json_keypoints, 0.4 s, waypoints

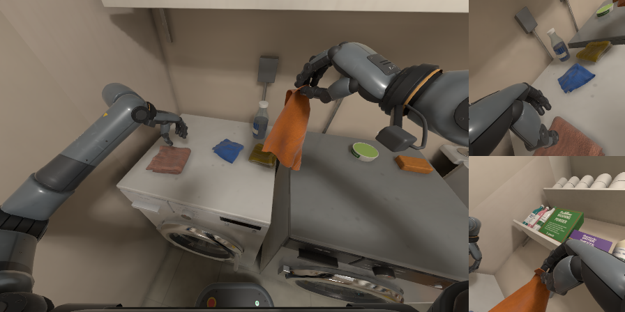R 453 -147 1232, 66 37 -66, 58 32 75, 0, tips 18 45 121, 25 61 125, 6 59 125, -13 53 121. L 602 224 978, -1 0 -100, -83 56 1, 41, tips 16 -18 123, 26 -76 124, 6 -76 124, -15 -76 121. Base. Head 0 46. Camera 131 0 1365, 70 0 -72, 0 -100 0
{"right": {"points": [374.2, -191.5, 1311.0, 447.1, -150.6, 1224.3, 458.6, -144.2, 1239.3], "thumb": [18.5, 44.9, 120.5], "index": [24.7, 60.7, 124.9], "middle": [5.6, 59.2, 124.9], "ring": [-13.1, 53.0, 121.1]}, "left": {"points": [602.4, 223.7, 1097.8, 576.2, 241.1, 977.9, 626.9, 206.5, 977.6], "thumb": [16.3, -18.0, 123.3], "index": [26.2, -75.7, 124.5], "middle": [5.6, -76.0, 124.5], "ring": [-15.2, -76.1, 120.8]}, "base": [0.0, 0.0, 0.000], "head": [-0.001, 0.801]}

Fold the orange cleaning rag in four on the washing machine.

{"right": {"points": [388.0, -137.4, 1308.9, 456.8, -90.8, 1221.7, 467.9, -83.5, 1236.7], "thumb": [19.4, 60.5, 113.5], "index": [23.7, 44.5, 118.7], "middle": [5.6, 51.2, 121.4], "ring": [-13.2, 53.6, 121.1]}, "left": {"points": [602.5, 223.9, 1097.6, 576.4, 241.3, 977.8, 627.0, 206.6, 977.4], "thumb": [16.3, -17.7, 123.3], "index": [26.0, -76.2, 124.5], "middle": [5.6, -75.5, 124.5], "ring": [-15.5, -75.9, 120.8]}, "base": [0.0, 0.0, 0.001]}
